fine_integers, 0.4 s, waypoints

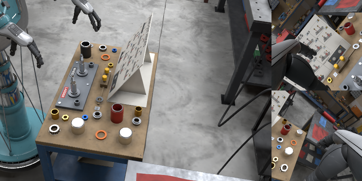R 436 -254 379, 0 0 -100, 100 0 0, 96, tips 15 -12 123, 21 106 124, 4 106 125. L 449 148 286, 0 0 -100, -100 0 0, 96, tips 15 12 123, 21 -106 124, 4 -106 125. Base. Camera 1078 -938 1123, -22 67 -71, 92 38 8
43613,-25411,37927,-22223,-22204,-16,9600,1500,-1199,12308,2123,10561,12426,403,10631,12534,44880,14769,28633,22214,-22213,5,9600,1523,1198,12310,2117,-10567,12424,411,-10621,12529,0,0,0

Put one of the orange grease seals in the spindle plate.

43688,-25379,28362,-22209,-22210,-7,9600,1500,-1198,12309,2123,10560,12426,403,10630,12534,44910,14768,28723,22208,-22213,-13,9600,1523,1198,12310,2117,-10567,12424,411,-10621,12529,1,0,0
